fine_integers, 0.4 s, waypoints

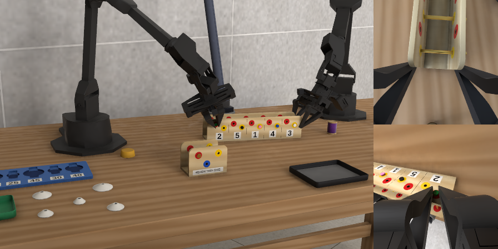R 191 -124 60, -32 43 -84, -23 -90 -38, 9. L 222 156 41, -10 -48 -87, -97 24 -1, 60. Camera 1323 -754 404, -87 41 -26, 43 91 1
19133,-12405,6014,-26596,2156,5049,881,22224,15602,4073,16710,-21360,4519,5977

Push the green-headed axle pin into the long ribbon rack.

20668,-12753,6000,-26616,2153,5067,0,22253,15625,4075,16718,-21351,4515,4976
